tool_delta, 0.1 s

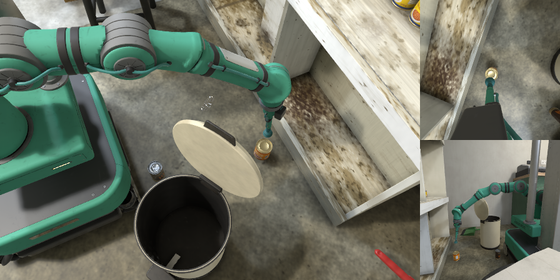R 201 996 500, 12 99 2, -58 9 -81, 40. Camera 1173, 0 90 43, 100 0 0

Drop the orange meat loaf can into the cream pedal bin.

R501502550501501500500
